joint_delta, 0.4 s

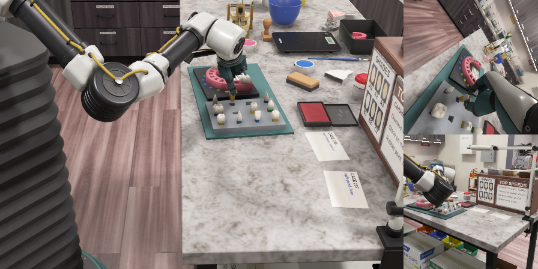R joints 6 48 99 65 -63 -46, 482 -417 74, 22 -14 -96, 69 72 6, 4, tips 15 33 124, 16 61 125, 7 44 65, -10 41 57, -22 41 52. Torso joints 456. Base. Camera -489 -1150 706, 64 55 -54, 66 -75 1

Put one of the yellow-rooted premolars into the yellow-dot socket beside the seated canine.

R579477507512408487496t502515495i502486496m500501498r499501499l500501499 B500500500
